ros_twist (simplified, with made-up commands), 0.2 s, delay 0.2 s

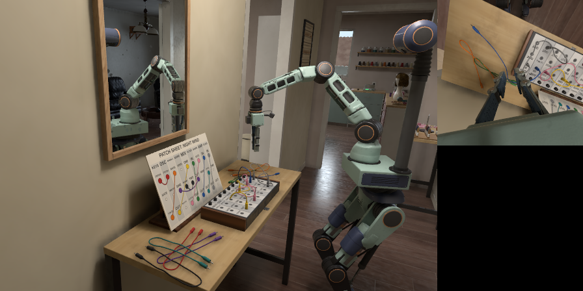R 561 -57 1007, -6 -2 -100, -26 97 0, 24. Base. Camera 622 1502 1450, 8 -96 -28, -99 -9 3

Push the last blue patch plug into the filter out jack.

twist: {linear: {x: -0.090, y: -0.137, z: -0.064}, angular: {x: -0.22, y: 0.50, z: 0.51}}
gripper: {position: 0.024}
cmd_vel: {linear: {x: 0.000, y: 0.000}, angular: {z: 0.00}}
